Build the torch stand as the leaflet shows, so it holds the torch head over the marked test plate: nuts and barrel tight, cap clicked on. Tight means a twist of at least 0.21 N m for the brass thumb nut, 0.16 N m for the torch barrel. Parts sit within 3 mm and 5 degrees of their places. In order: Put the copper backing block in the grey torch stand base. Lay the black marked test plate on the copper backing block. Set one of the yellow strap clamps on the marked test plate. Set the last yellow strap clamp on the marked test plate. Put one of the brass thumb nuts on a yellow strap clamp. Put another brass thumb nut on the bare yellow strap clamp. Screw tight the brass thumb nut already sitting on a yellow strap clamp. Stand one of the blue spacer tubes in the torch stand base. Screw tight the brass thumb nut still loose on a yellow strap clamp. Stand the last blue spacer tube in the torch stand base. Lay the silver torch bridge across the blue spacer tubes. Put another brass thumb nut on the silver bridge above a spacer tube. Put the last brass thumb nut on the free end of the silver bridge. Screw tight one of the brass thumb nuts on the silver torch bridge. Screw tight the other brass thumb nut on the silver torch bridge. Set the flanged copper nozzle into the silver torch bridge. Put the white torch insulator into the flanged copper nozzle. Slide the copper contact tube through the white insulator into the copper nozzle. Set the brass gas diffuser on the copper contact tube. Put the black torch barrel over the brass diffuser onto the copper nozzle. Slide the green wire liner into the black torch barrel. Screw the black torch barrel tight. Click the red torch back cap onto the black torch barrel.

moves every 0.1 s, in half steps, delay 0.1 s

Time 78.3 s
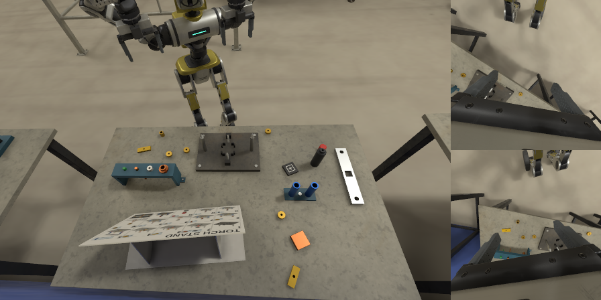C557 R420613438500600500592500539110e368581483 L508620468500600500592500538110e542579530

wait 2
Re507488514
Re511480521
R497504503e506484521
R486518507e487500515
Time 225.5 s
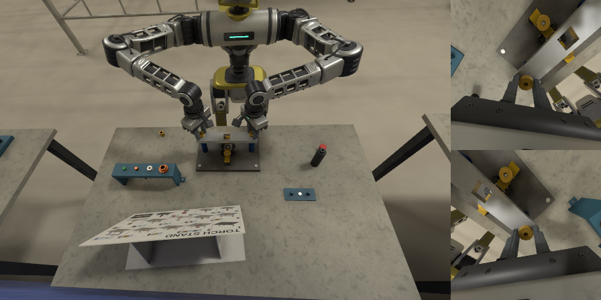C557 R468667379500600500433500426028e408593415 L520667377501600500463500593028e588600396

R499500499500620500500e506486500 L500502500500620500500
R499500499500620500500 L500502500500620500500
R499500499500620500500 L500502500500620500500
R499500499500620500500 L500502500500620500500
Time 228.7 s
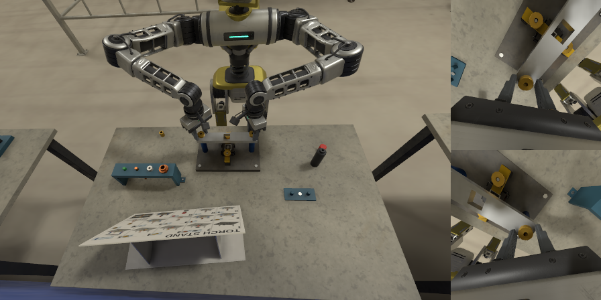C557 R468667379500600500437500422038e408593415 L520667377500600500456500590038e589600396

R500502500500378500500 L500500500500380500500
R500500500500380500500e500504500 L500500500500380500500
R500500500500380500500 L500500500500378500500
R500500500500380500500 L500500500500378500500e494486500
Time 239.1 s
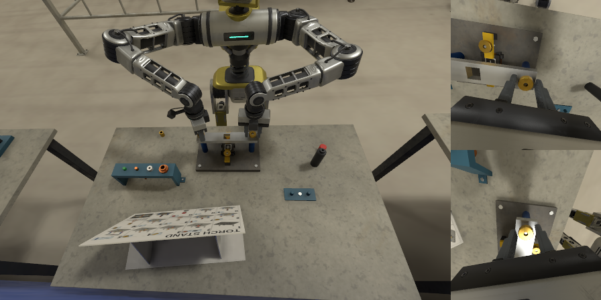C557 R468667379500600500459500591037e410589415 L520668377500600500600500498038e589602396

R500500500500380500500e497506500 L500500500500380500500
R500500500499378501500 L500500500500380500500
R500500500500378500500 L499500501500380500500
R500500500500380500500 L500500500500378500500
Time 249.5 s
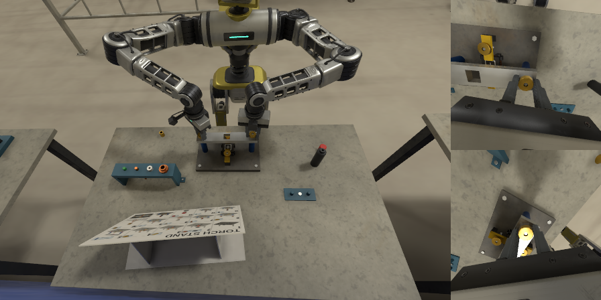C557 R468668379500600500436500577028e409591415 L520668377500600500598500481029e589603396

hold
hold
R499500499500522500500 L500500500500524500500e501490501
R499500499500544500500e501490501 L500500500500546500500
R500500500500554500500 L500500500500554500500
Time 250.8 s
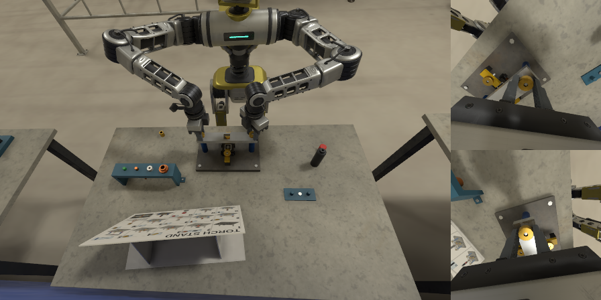C557 R468668379500600500509500600029e410589415 L520668377500600500555500417029e589603396

hold
hold
R500500500500502500510 L500500500500500500510
R500500500500502500509 L500500500500500500509
R500500500500500500500
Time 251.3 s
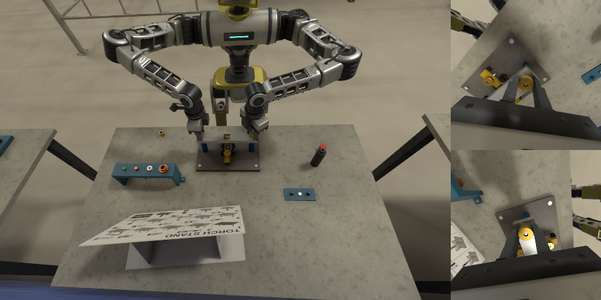C557 R468668379500600500510500600029e410589415 L520668377500600500555500416029e589603396

hold
R500492500500494500500 L500490500500494500500
R499476499500486500500 L500474500500484500500
R488458489500478500500 L511458496500460500500
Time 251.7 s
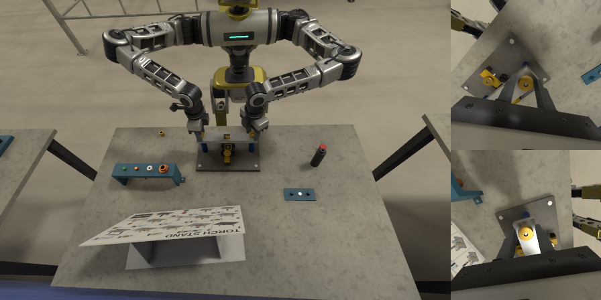C557 R468667379500600500508500600038e410588415 L520668377500600500556500417038e589603396

R472446475500472500500 L527446494500428500500
R452458455500484500520e485488516 L545454489500406500519
R431488433500508500500 L561478485500398500500
R414516422500526500500 L573500481500394500500
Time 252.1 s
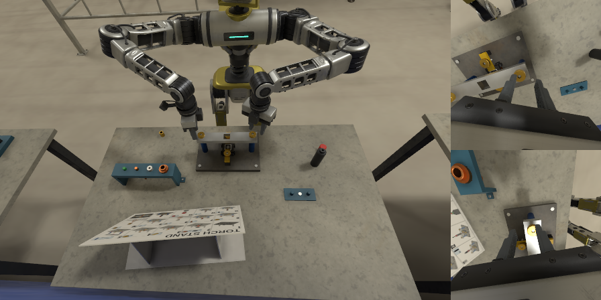C557 R462658374500600499493501600038e407586418 L525658376500600500588500452046e594598398

R408528416500532500500 L578512481500394500500e556498531
R408530416500534500500 L579516479500394500500
R413530420500534500500 L579516479500394500500
R428526434499528501500 L579516479500392500500
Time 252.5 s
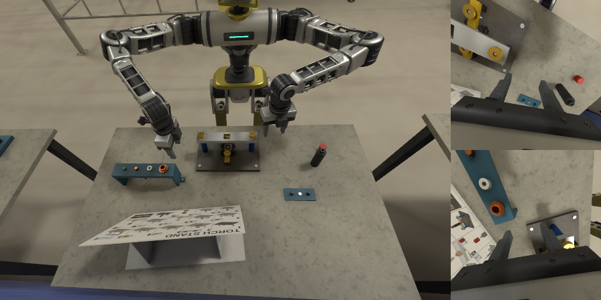C557 R445662359501600500511500599058e406591417 L539659372500600500598500518057e606598404

R449518452499520501500 L579518479500392500500
R471510472499512501500 L579518479500394500500e539506532
L579516479500394500500e534504530
L581516481500394500500e530504529
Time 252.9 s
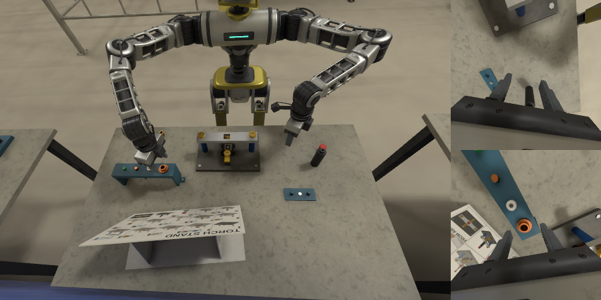C557 R431666346500600501530499595058e410596413 L558663367500600500547500588057e615600411

R500500500 L580516482500394500500e527504529
L578516481500394500500
L577514480500396500500
L566514483500410500500
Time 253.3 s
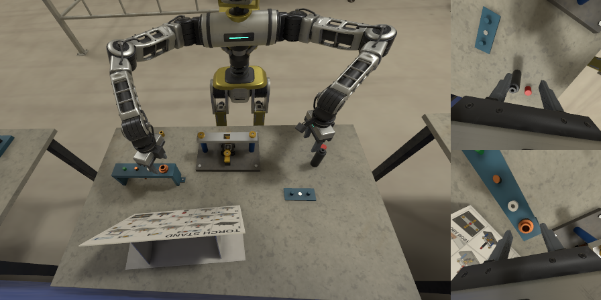C557 R431667346500600500530500595058e410596413 L575666363500600500470500595057e621601418

L547510489500434500500
L528506493500462500500
L511502496500484500500
hold
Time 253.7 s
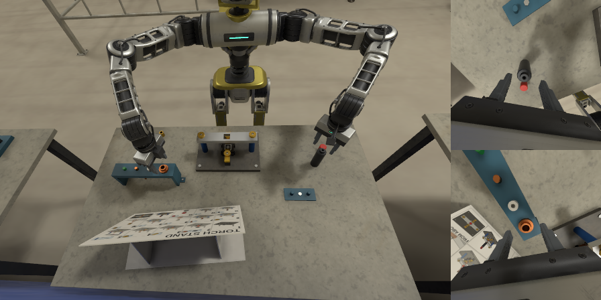C557 R431666346500600500530500595058e410596413 L586669360500600500427500569057e624603421

L500500500
hold
hold
R503516497e505502494
R504534496e508510491
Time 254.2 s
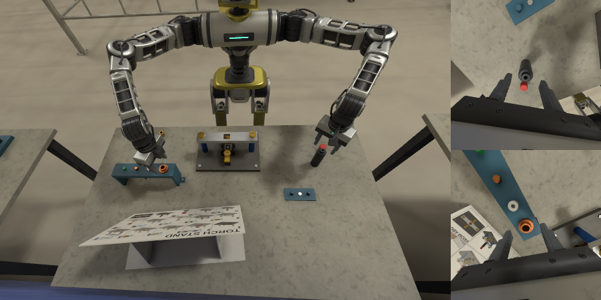C557 R431666346500600500530500595058e410596413 L587669360500600500426500568057e624603421

R503540497e507514493
R500536500
R500522500
hold
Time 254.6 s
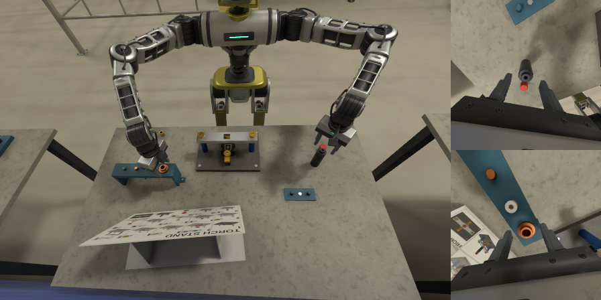C557 R431674345500600500530500595058e411599412 L587669360500600500426500568057e624602421

hold
R500500500500500500460
R500500500500500500460
R500500500500500500460
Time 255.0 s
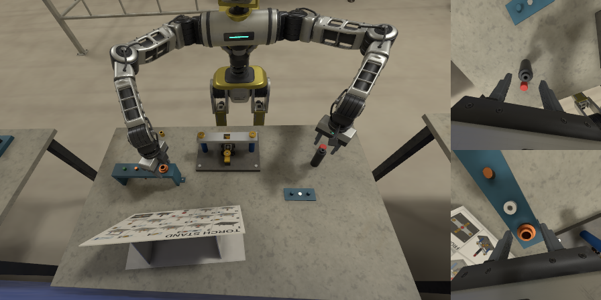C557 R431675345500600500530500595058e411599412 L587669360500600500426500568057e624602421

R500500500500500500466
hold
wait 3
R500482500
R500458500
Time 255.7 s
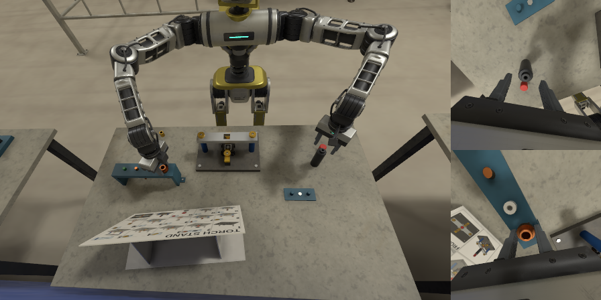C557 R431675345500600500530500595034e411599412 L587669360500600500426500568057e624602421

R500422500
R500392500
R500376500
R504374501500498500500
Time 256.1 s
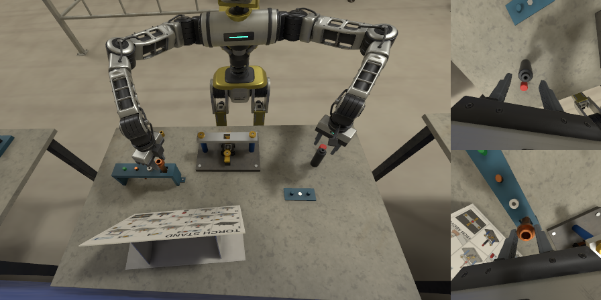C557 R431660345500600500530500595034e410593414 L587669360500600500426500568057e624602421

R515384508500490500500
R531402517500478500500
R560444532500458500500
R585486546500440500500
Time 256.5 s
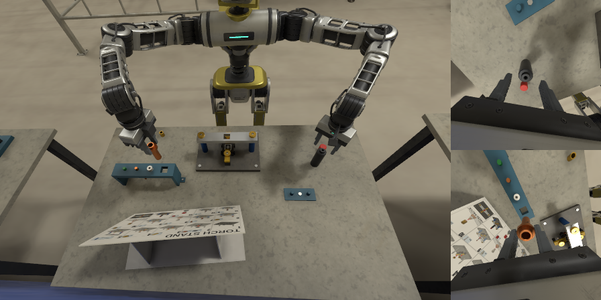C557 R434636347500600500523500597034e412583416 L587669360500600500426500568057e624602421

R598516552500428500500e502490504
R604528554500424500500
R607534557500422500500
R608536558501422499500
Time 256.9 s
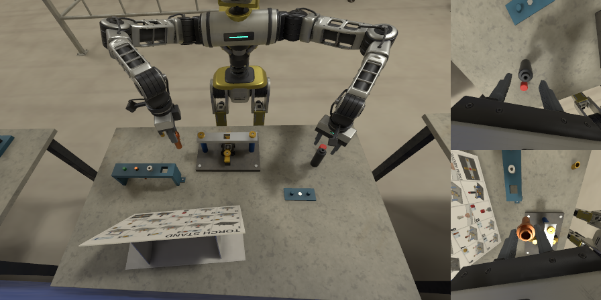C557 R454637357500600499473500596034e412581416 L587669360500600500426500568057e624602421

R608536558501422499500
R607534557500424500500
R601534555500426500500
R592530550500432500500
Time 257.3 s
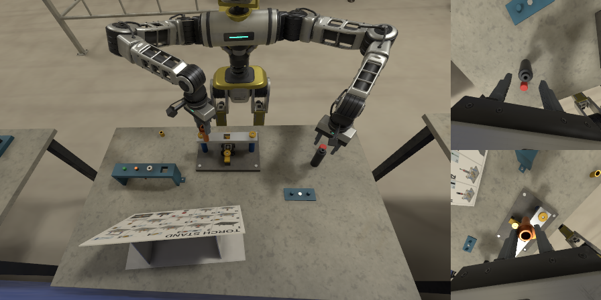C557 R478645370500600500424500565034e419582411 L587669360500600500426500568057e624602420

R569522537500450500500
R543514524501468499500e528500487
R519506512501486499500
R506500502500496500500
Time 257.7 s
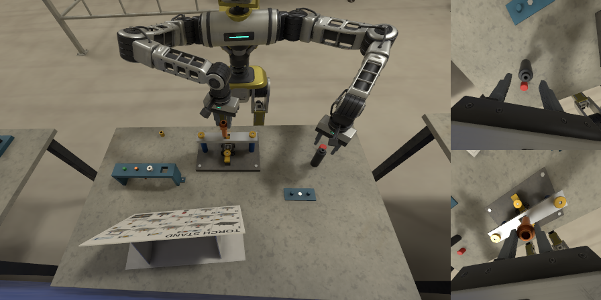C557 R493650378500600500405500532034e427584406 L587669360500600500426500568057e624602421

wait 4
R500498500
hold
hold
R500506500
